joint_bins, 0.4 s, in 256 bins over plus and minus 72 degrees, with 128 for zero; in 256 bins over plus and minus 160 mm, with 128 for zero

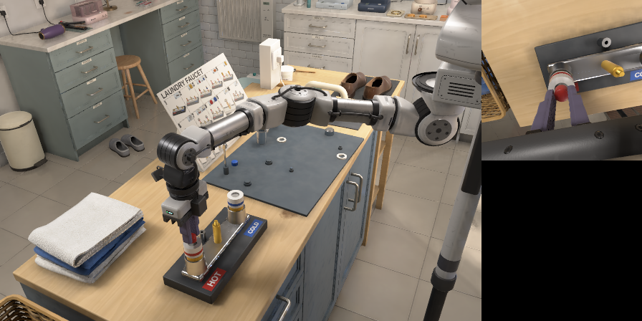R joints -26 100 -92 55 -81 95 77, 634 535 155, 0 -1 -100, 6 -100 1, 19. Torso joints 668. Base. Camera 106 1108 838, 46 -70 -54, -85 -52 -5

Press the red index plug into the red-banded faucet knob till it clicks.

128 128 128 129 128 128 128 1 128 128 128 128
